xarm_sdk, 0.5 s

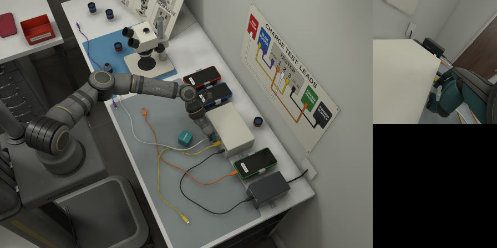R 593 -85 40, 20 -17 -96, -7 -99 16, 6, tips 12 27 91, 14 52 94, 5 38 52. Base. Camera 215 -637 1300, 22 45 -87, 90 -43 0
arm.set_servo_cartesian([593.2, -85.3, 39.7, 170.7, -12.2, -1.9])
arm.set_gripper_position(61)
arm.move_thumb(12.1, 26.7, 90.7)
arm.move_index(14.5, 52.1, 93.9)
arm.move_middle(5.1, 38.0, 52.4)
base.move(0.0, 0.0, 0.0)

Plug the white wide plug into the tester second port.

arm.set_servo_cartesian([590.0, -85.2, 50.5, 164.3, -12.3, -0.4])
arm.set_gripper_position(124)
arm.move_thumb(13.9, 22.8, 90.6)
arm.move_index(14.4, 57.4, 91.3)
arm.move_middle(5.1, 36.0, 58.4)
base.move(0.1, 0.0, 0.0)
